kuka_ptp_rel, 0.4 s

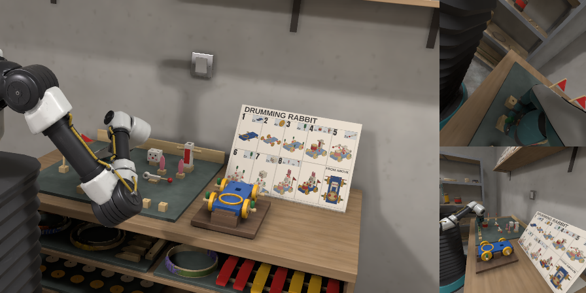R joints 1 38 127 77 -93 -49, 344 -217 50, 1 5 -100, 13 99 5, 1, tips 15 35 124, 16 59 125, 7 44 72, -10 40 64, -21 39 58. Torso joints 343. Base. Camera -1022 -765 690, 94 12 -32, 16 -98 9

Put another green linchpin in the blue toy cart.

PTP_REL {A1 1.49, A2 3.09, A3 2.43, A4 3.20, A5 0.39, A6 3.74}
GRIP(0.0)
